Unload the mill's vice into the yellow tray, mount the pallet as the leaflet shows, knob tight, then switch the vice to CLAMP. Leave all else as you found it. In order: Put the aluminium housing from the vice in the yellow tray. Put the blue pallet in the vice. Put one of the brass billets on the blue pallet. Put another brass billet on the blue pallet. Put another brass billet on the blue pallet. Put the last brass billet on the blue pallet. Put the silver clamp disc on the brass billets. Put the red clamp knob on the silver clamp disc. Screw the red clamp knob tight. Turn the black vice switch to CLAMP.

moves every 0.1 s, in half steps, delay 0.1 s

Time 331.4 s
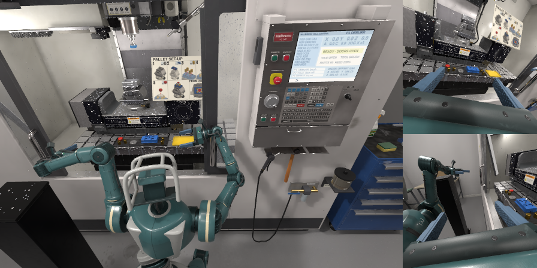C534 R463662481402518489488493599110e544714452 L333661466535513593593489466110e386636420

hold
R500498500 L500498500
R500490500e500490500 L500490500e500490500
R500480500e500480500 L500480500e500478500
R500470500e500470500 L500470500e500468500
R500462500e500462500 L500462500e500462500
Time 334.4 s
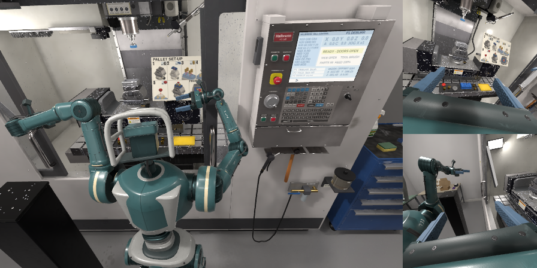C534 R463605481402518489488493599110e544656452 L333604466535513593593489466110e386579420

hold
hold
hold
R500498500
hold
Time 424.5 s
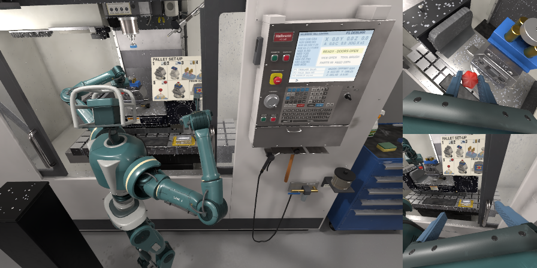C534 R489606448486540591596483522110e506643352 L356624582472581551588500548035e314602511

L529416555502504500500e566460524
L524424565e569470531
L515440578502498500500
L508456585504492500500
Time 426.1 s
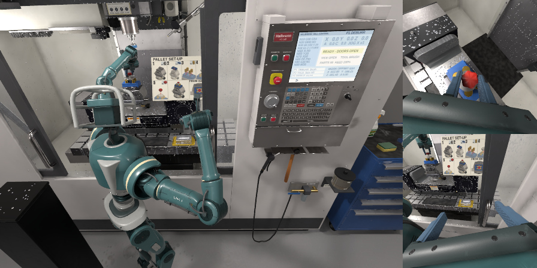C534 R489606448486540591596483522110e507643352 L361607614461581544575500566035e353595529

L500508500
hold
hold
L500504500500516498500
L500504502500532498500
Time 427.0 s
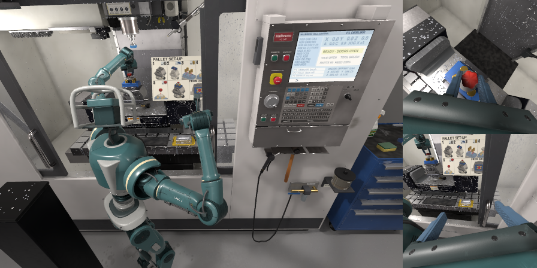C534 R489606448486540591596483522110e506643352 L361608614475581554591500542035e340596526

L500506500498538500500
L498506500498538500500
L498506500498538500500
L498506500498538500500
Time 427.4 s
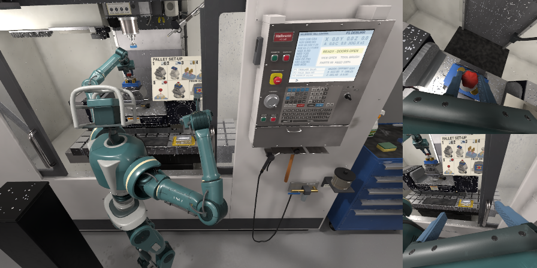C534 R489606448486540591596483522110e506643352 L362608614491581559599500515035e332599525

L498506500498538500500
L498506500498538500500
L498506500498538500500
L498506500498538500500
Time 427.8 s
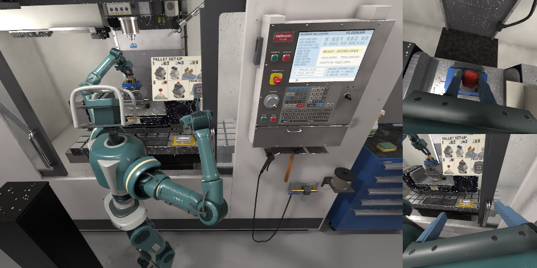C534 R489606448486540591596483522110e506643352 L362608614508580559599500487035e328603526

L498506500498538500500
L496506500498538500500
L496506500498538500500
L498506500498538500500
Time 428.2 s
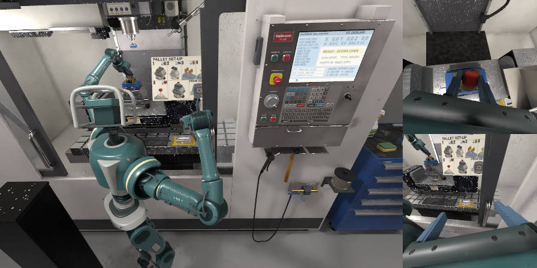C534 R489606448486540591596483522110e507643352 L363608614524581554592500460035e326606528

L498506500498538500500
L498506500498538500500
L498506500498538500500
L498506500498538500500
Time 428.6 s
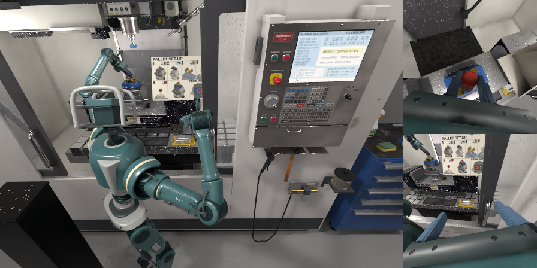C534 R489606448486540591596483522110e507643352 L363608614538581546577500436035e328607530

L498506500500538500500
L498506500500536500500
L498506500498522500500
hold
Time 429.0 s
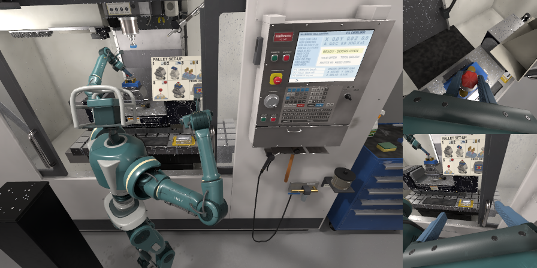C534 R489606448486540591596483522110e507643352 L363608614548580534558500418035e335607534

L496506502500502500500
hold
hold
L496506504498484500514
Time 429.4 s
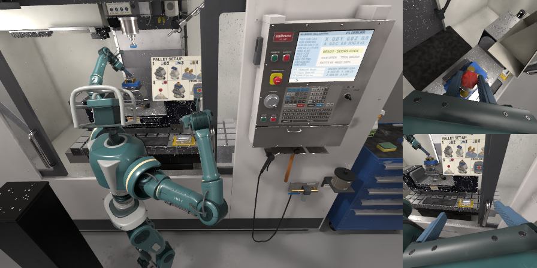C534 R489606448486540591596483522110e507643352 L363608614549580534556500417035e335607534

L495504506500466498510
L493504505502446496500e438518476
L496500504507430495500
L496498502508414497500
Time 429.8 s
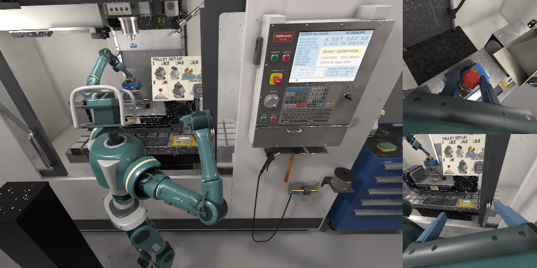C534 R489606448486540591596483523110e506643352 L362608614539579548578500437045e324610529

L496500502510404497500
L496500502512398497500e516460475
L494498499512396499500
L494498499512396501500
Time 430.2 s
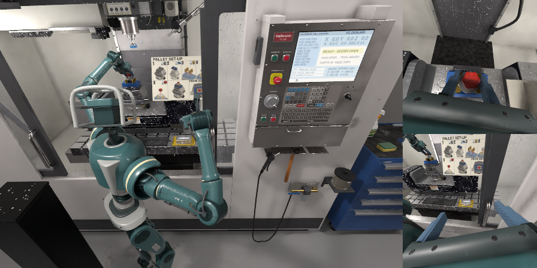C534 R489606448486540591596483522110e507643352 L361608615497573568600500504045e327602524

L498498498512398505500e605452516
L498498496511402507500
L498500498509412507500e625494540
L498500496508430505500
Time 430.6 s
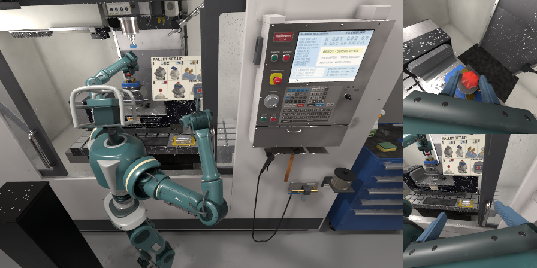C534 R489606448486540591596483522110e506643352 L360608614448567553571501570045e351595529

L500500496504452504479
L500498498502486502500
L500500500500520500500
L498502504500554500500
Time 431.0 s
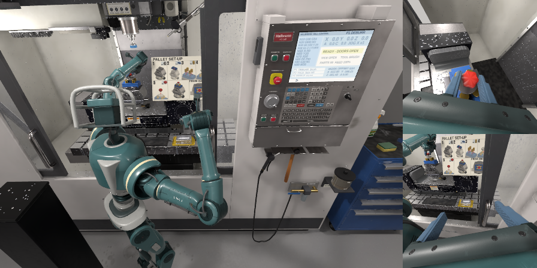C534 R489606448486540591596483522110e507643352 L360608614434564540552500586035e358596530

L498502504498578500500e365502463
L497504506498596500500
L500504504498606498500
L502506504498610500500
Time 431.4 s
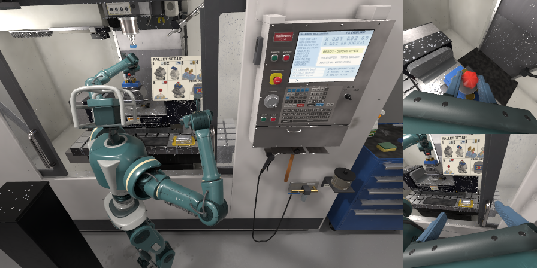C534 R489606448486540591596483523110e506643352 L361607615469564570591500541035e328601524

L502506502498610500500
L502506500498610500500
L502506498498608500500
L500506498498602500500
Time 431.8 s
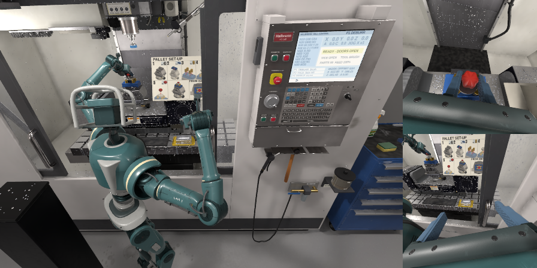C534 R489606448486540591596483523110e506643352 L363607615529564571593500462035e314619527

L498506496500596500500
L498504498502576498500
L496504498500554498514
L494504499500520500509
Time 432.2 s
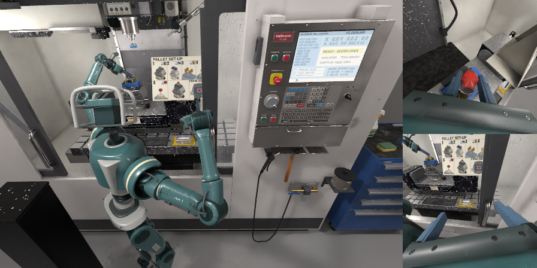C534 R489606448486540591596483522110e506643352 L364608614565564540553500415035e322616532

L496502502500484500500
L496500504500450500500e454530479
L496500504500424502500
L498500504500408502500
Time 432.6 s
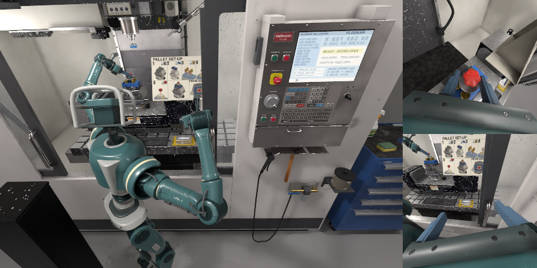C534 R489606448486540591596483523110e507643352 L362608614556565551568500426044e315620529

L496498504500398500500e491472473
L494498501502392500500
L494498501500392500500
L494500499500390500500
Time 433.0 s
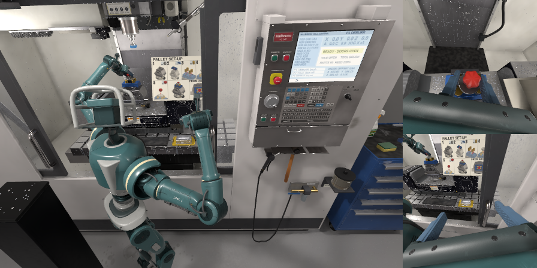C534 R489606448486540591596483522110e507643352 L361608615506564576600500492044e319608523

L494498497500388500500
L498498498502394500500e641450534
L500498496502402500500
L500502496502422500500
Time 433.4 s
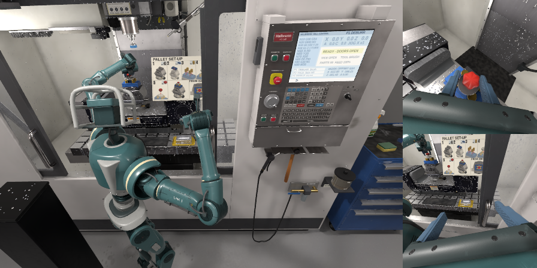C534 R489606448486540591596483522110e507643352 L360608614450564557575500566044e348595528

L502500496502444500480
L500500498500478500500
L498500500500514500500e472496497
L498500504498548500500
